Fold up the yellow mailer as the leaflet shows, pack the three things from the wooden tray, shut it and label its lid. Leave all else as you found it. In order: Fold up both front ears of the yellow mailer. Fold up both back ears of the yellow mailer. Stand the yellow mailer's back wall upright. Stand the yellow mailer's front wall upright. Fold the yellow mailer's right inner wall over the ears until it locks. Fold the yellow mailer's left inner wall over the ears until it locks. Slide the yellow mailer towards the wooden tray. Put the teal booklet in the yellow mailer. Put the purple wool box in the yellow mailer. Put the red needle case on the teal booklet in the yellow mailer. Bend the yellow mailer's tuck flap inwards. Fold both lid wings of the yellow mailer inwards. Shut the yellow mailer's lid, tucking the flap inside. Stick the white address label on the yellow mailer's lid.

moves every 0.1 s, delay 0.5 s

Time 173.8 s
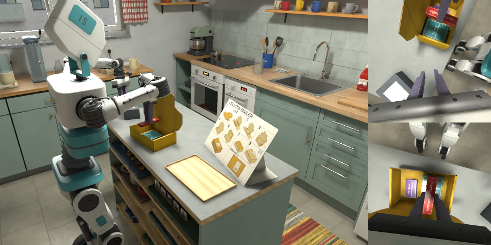C525 R445667626500600499436501577031e469591556 L405656664512598487462492408030e323593686

R500500500
hold
R500503500
R501516500e500504501
R502530501
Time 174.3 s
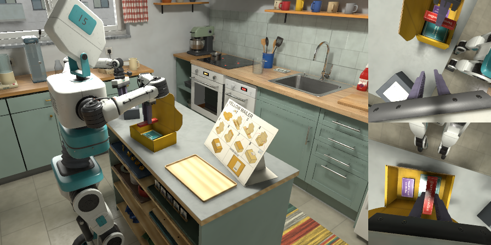C525 R444668627500600500435500576031e468591557 L405656664512598487462492408030e323593686

R503536501
R503536501
R502527501
R500517500
R500509500
R500504500500500500510
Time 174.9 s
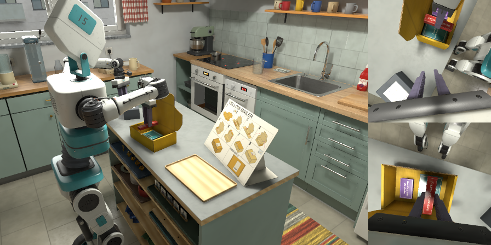C525 R444677628500600500435500576031e468596558 L405656664512598487462492408030e323593686

R500501500500500500509
hold
R500500500
hold
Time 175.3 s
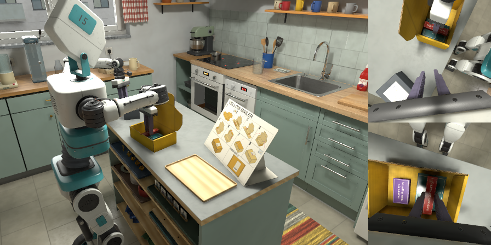C525 R445687628500600500435500576031e468601559 L405656664512598487462492408030e323593686

hold
hold
hold
hold
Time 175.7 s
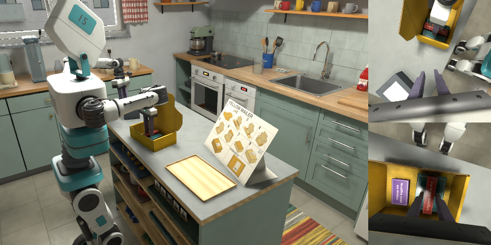C525 R445688628500600500435500576040e468601559 L405656664512598487462492408030e323593686

R499478499 L505497501498502495500
R499457498500502500500 L510493502495504490500
R500454494501511500500 L511492502494505488500
R502464490501521501500 L511492502494505487500
R505477487502528502500 L512492502494505487500
R506488486502532502500 L511491503494504487500
R506494486502533502500 L511491502494504488500
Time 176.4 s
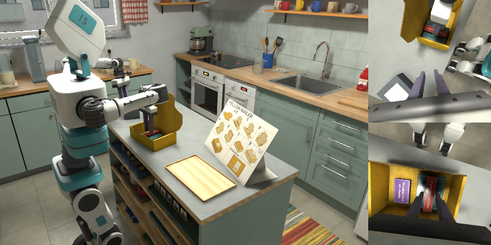C525 R445679627500600500436500577040e469596558 L407655664518597483458492409030e321594686

R506496486502533503500e508490482 L511491502494505488500
R507496487502534503500 L511491502494505488500
R507496486502534503500 L511491502494504487500
R507496486502533503500 L510491502494504487500
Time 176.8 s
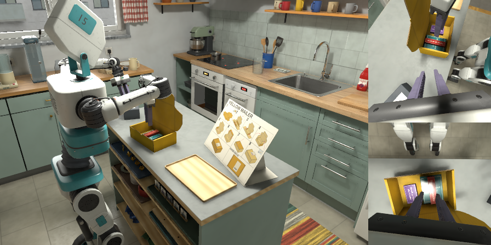C525 R447668622499600504470496595040e473589550 L412651665534590472450492413030e314598684

R507497486502533503500 L510491502494505488500
R507497486502533504500 L510490502494505488500
R507496487502533505500 L510490502494504488500
R506496487501533505500 L510490502494504487500
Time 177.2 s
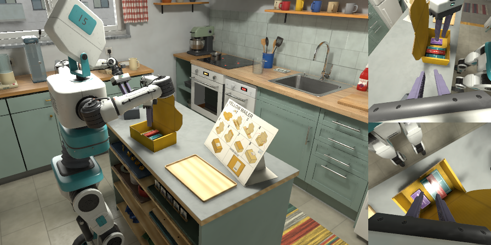C525 R449666616498600508520493598040e476585541 L417647666548579462443494418030e310601682

R506497486501533505497 L510490502494505487500
R507497486502533505500e503492479 L510490503494505488500
R507496486502533505492 L509490502494504488500
R507496487502533506500 L509490502494504488500
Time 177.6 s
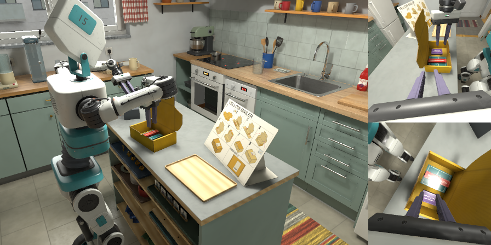C525 R452664610497599513565492575040e479583532 L421643667558565451437498422030e309602682

R507496487501533507493 L508490503494504487500
R507497486501533507500 L509490503494505487500
R507497486501532507491 L509490502494505488500
R506496486502532507500e499495478 L508489502494504488500
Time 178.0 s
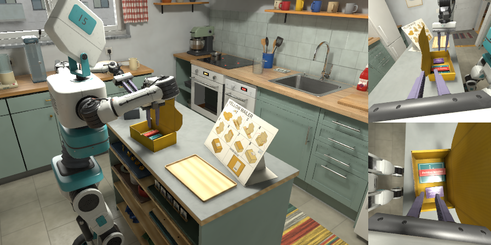C525 R455663604497599517594497535032e481580523 L426639668565549442432504427030e311602682

R506496486502532508492e498494478 L508489503494504487500e515498505
R507496486501533508500 L508489504494504487500
R507499487501532508495 L508488504495504488500
R505509490501525506500 L507491502495504489500
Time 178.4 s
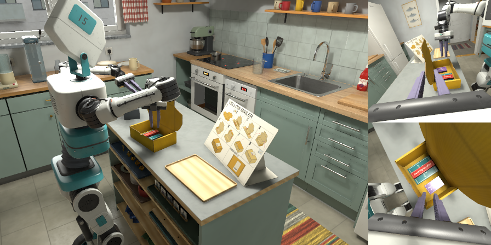C525 R458661598496598521599507486016e481580514 L429634669568530433428510431030e315602684

R504517493501518504500 L506492502495504490500
R503515495500511503500 L504495502497503493500
R502508498500506501500 L502497501498501497500
R500504498500503500500 L501498500499500499500
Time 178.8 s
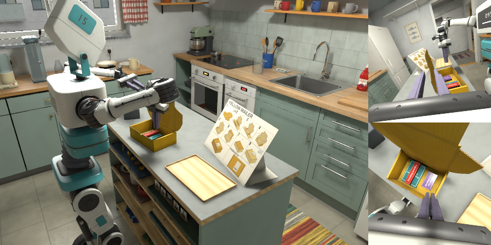C525 R461660592496597525579518441000e481578504 L433629671567511427426518435030e322602687

hold
hold
hold
L502500498489500513500
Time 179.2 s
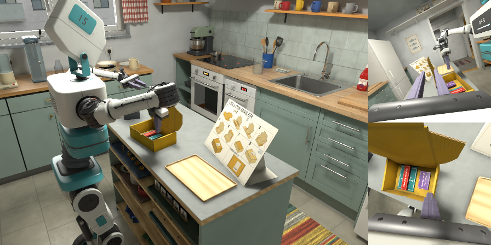C525 R462665590497596527565522428000e481581501 L435627671565501424426522437030e328603688

L504500495477500526500
L505500494473500531500
Re500500499 L505500495473500532500e504494501
L505500495473500532500e506493501
L505500495473500531500e504493500
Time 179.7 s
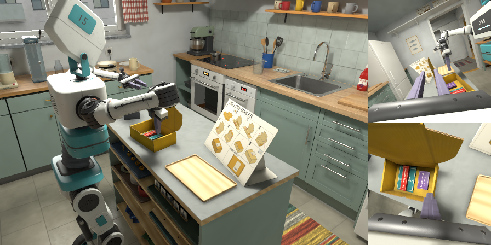C525 R462666590497596527565522427000e481581501 L435627671565500424425520436030e328603688

L505500495473500531500
L505500495473500532500
L505501495473500532500
L505500495473500531500
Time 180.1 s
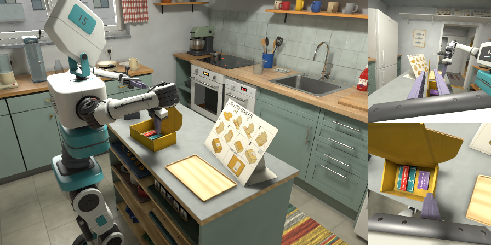C525 R462666590497596527565522427000e481581501 L437627669565500424431459441030e330601688

L505499494473500532500e499503500
L505500494473500532500
L505500496473499532500
R500501500 L505500495473500532500
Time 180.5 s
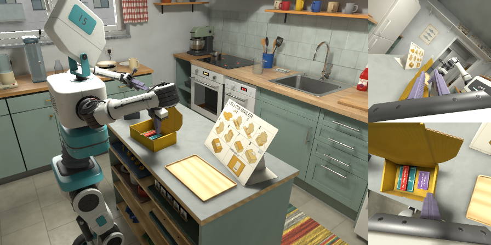C525 R462666590497596527565522427000e481581501 L439627667565500424462413468030e332600689

R500505500 L505500494473500531500
R500509500 L505500495473500531500
R500511500 L505500495473500532500e503503501
R500512500 L505500495473500532500
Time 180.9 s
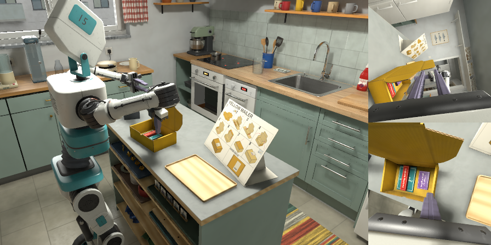C525 R462666590497596527565522427000e481581501 L441627664565500424508401507030e333600689

R500512500500501500500 L504501495473500532500
R500512500 L506500493475500529500e506500501
R500511500 L515500483484500518500e510501501
R500511500 L523500473495500506500
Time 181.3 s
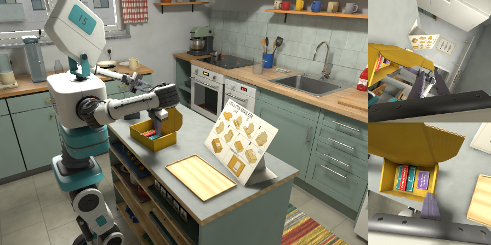C525 R462668590497596527565522427000e482582502 L444627662565500424551426544030e334599689

R500507499 L523500473505500495500
R501506499 L518500480513500485500
L510501490522500474500
L502502496530500465500
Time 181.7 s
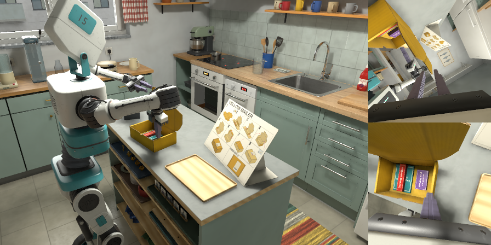C525 R462673590497596527564522427000e483585503 L446627659565500424574475563030e337599689

L495504496533500462500
L491506494532500462500e488509499
L490508492531500463497e488507499
L490510493530500464500
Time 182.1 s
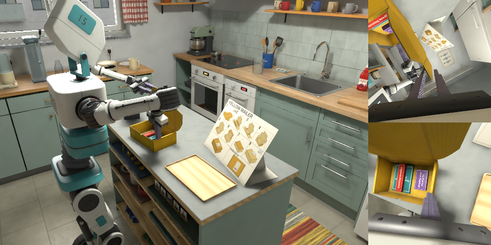C525 R462674590497596528564523427000e483585503 L455627648564500423570459558030e342601690

L490513493530500465500
L492515495530500465500
L494517496531500465500
L496517498531500465500
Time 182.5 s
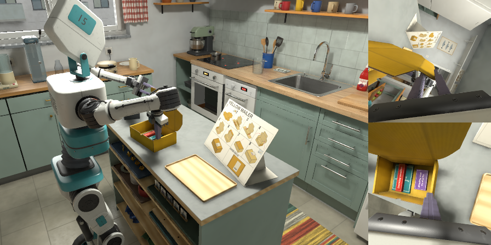C525 R462674590497596528564523427000e483585503 L452628646564500423530408525031e337605689

L498518500531500465500e499509499
L500516501526500469511e500508499
L501504502505500494500
L501491502483500522500
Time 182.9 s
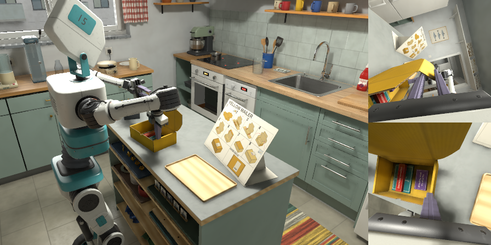C525 R462674590497596528564523427000e483585503 L448632642564499423478404482030e333610689

L503484504471500536500
L504483505466500540500e504485502
L503488506465500541500
L499492510467500539500
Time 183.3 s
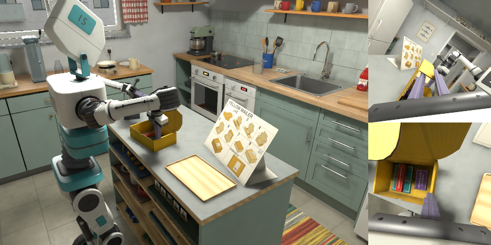C525 R462674590497596528564523427000e483585503 L447638641564499423440437451028e333613688

L486497522475500529500
L476499530484500518500
L482500522493500509500
L494500508498500503500
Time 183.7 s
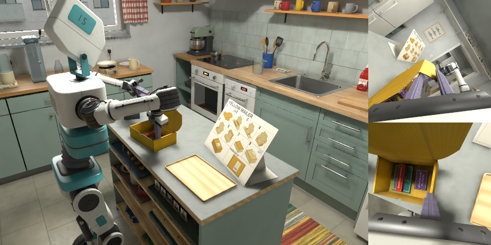C525 R462674590497596528564523427000e483585503 L448631643564500423485402488040e334608689

L501501500
hold
hold
hold
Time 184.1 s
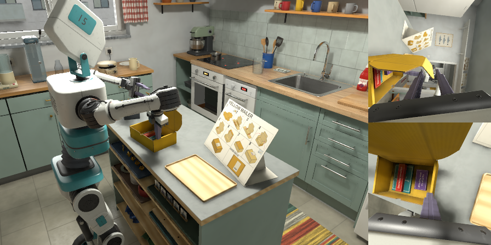C525 R462674590497596527564523427000e483585503 L441630652565500424523405520040e328606688

L502500500
L502501501
hold
hold
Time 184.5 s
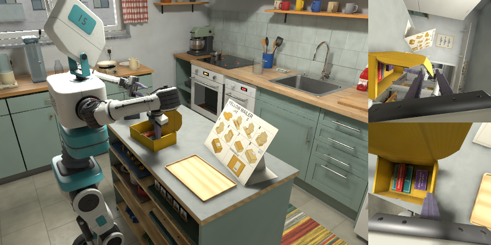C525 R462674590497596527564523427000e483585503 L441630653565500424524405520040e328606688

L501500500
hold
R502495498500498500510 L493500509505500505495
R505476496500495499506e496489489 L478501526515501513500
R510459493501488498514e493485481 L470501534525503514492
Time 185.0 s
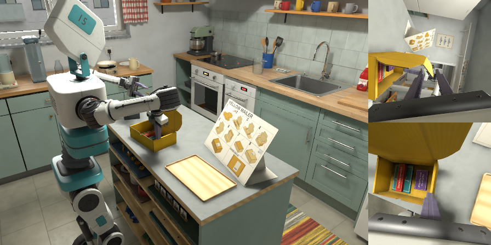C525 R462674590497596528564523427000e483585503 L441630653565500424524405520040e328606688

R516456488501478497500 L473502530531506509500
R522460484501472497514 L484504520533512502500
R525463483501470496500 L495505508535519494500e513483502
R523466487502469496507 L501505500536524488500
R522470493502469496500 L503505497535526487500
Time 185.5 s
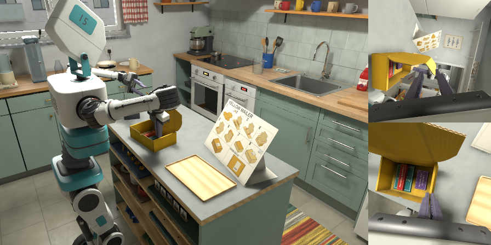C525 R464665588496596528571522433010e481581498 L434630662562524425537407500033e322602687

R521477501502469496500 L503505497532528488500
R520482508502469496500 L504504497531530488500
R519486513503470496500 L504504498529531490500
R518489517504470496500e505498526 L503503498528533492500e524483499
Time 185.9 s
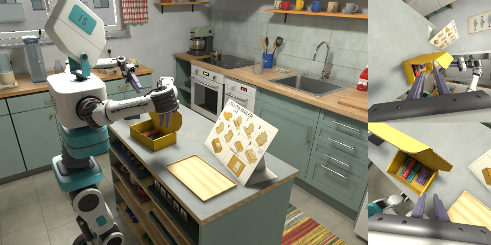C525 R474648582490596527594519470030e479581488 L430632667547558433523419446032e327595687

R518491519504470495503 L503503498527535494500
R519491520503470495500 L504504498526536495500
R517495524503474496500 L511505499522531496500
R513501530502482497500 L522507500515522498500
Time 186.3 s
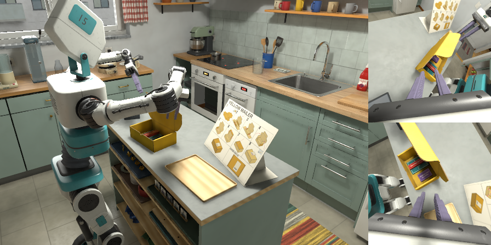C525 R483639584483595524598513516030e480582494 L431633666533579448478453415032e335590688

R509504528501490498500 L523507500509513499500
R505504518501495499500 L515506499505507499500
R502502508 L507502500
R501500503 L503500500
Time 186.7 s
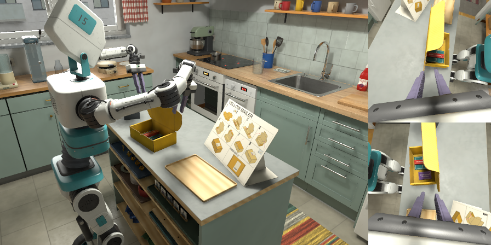C525 R491636593478595521583506556033e482582508 L434635665519593468433488427032e347584687

L501500500500500500500
hold
hold
hold
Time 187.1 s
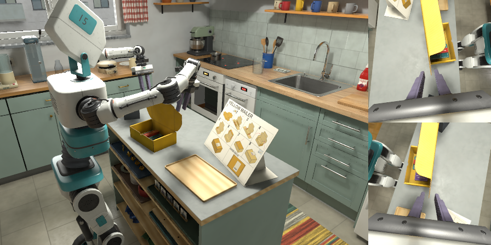C525 R493637601477595520576505564033e482583519 L441637665516596475424496436032e356582685

hold
hold
L499500499
hold
hold
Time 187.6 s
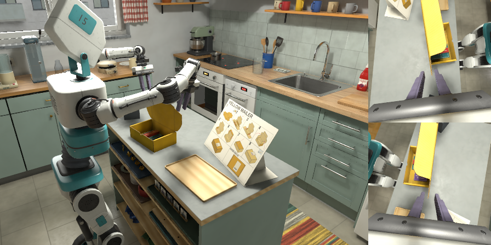C525 R494637602478595520577504564033e482583519 L441637665516596475424496436032e356582685

hold
R498511501501499499500 L500511498501500499500
R496523502501499498500 L500523495502500498500e494505502
R494528503502500498500 L499529494502499498500e492507503
R495526502502500498467 L499525495501499498468e494508503
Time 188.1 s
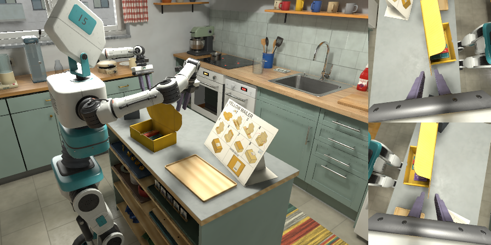C525 R493637602478595520577504564033e482583519 L441637664516596475424496436032e356582685

R497516501 L499515497e497505502
L500505499
hold
hold
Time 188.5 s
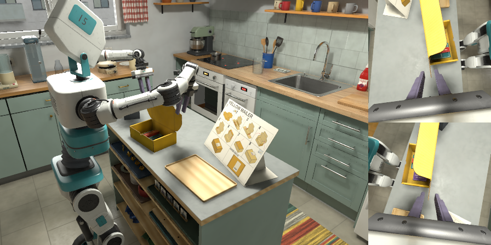C525 R492645603480596521576501565033e483586517 L441645663518596477424499435032e354584686

hold
R499500499500501500500 L500500499500499500500
R497500498500510500500 L497500497500490500500
R493500496500520500500 L495500494500480500500
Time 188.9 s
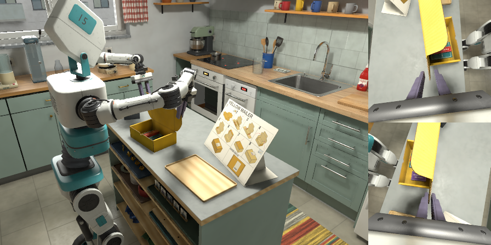C525 R491649603481596522576500565002e483587516 L441649662519596477424500435011e353585687

R489500494500531500500e497487477 L493500490500469500500
R486500495500540500500 L493500487500460500500
R483500497499544501500 L494500484499456501500e497485496
R482500499499545501500 L497500483499455501500
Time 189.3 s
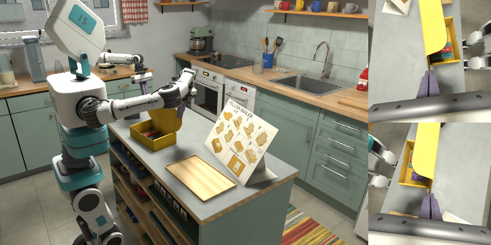C525 R491649602482596523580500560002e483587514 L440649662520596479428500430002e352585687

R483500503500545500500 L500500482500455501500
R483500505500545500500 L502500482500455500500
R485500507500542501500 L505500484499458500500e533477485
R488500508500536501540 L506500487499464500540
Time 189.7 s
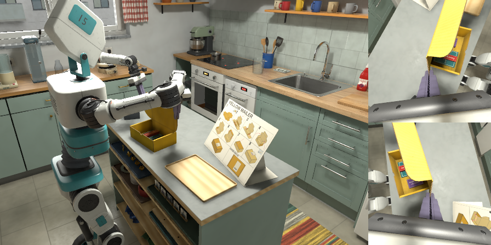C525 R485649600498596529600500509002e482581506 L437649656529595493476500403002e347582686

R496498503500513501540 L503499496499487500540
R504496497500486500540 L498497505499515500540
R509497495500471500540 L495497509499529500540
R511498495500467500540e506513479 L495498511500532500521
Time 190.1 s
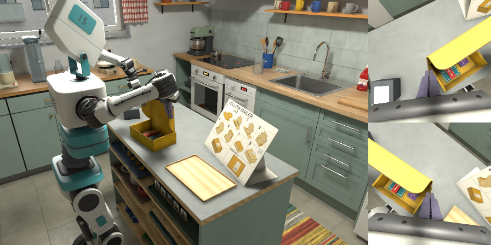C525 R478649602516595525584500445002e478571512 L438649649527595513541500409002e358572682

R516500493500469501521 L496500516500531500500
R521500490500472500500 L494500521500529500500
R520501480500480500500 L483501523500521500500
R517501470499489500500 L473500521500511501500e464513504
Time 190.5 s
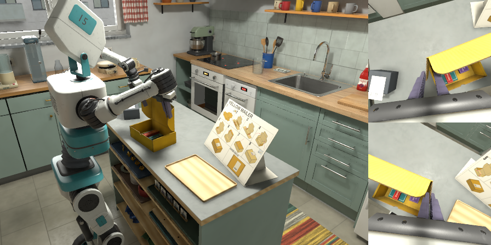C525 R479648602514596526588500452027e479573511 L438648650528596510534500406042e355574683

R521500477495495505500 L480500524496504506500e484505501
R529499492489499512500 L497500529490501512500
R525501503489500512500 L507501525490500512500
R514501504493500507500 L506501515494500508500
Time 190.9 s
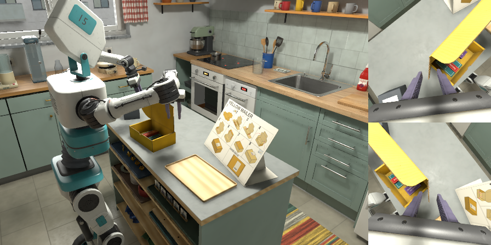C525 R487648596503596529599500490048e481579502 L434648659529596498494500400048e343582686

R505499500497500502500 L501498505498500503500
L499498501500500501500
R501500500500500500500
hold
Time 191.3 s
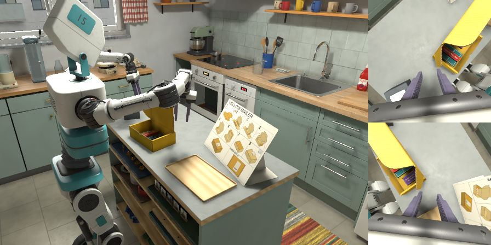C525 R497648591489598518599513493048e482582506 L430648669517598486491487401048e343583687

hold
hold
R489501507 L504500491500501500500
R478501513500499499500 L508501482500503500500
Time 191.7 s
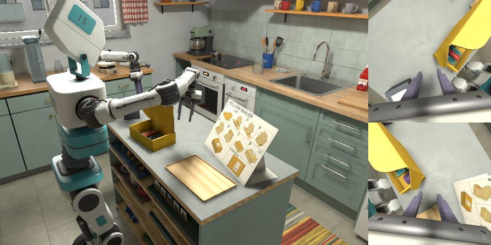C525 R498648591486598516599515493048e482582510 L430648671514598484491485402048e346583687

R475501515501489498500 L510502478502513498500
R478502515503478497500 L511502479503523496500
R480502516504473496500 L512501480503527496500
R482500517505471495500 L514500481504529495500e516497497
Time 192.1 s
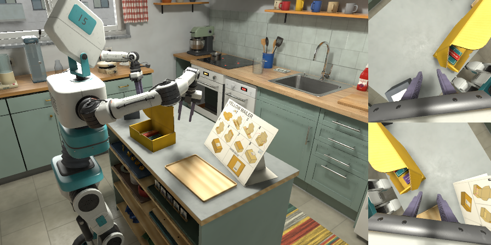C525 R497648592486598516599515493048e482582510 L431648669514598484491485402048e347582687

R485498520507465495500 L517498482504535492500e515498497
R486498522509462496482 L519498483503538491482e515502498
R492499518506475498500 L517499489501525494500
R497500513503491499474 L512501495500509497474
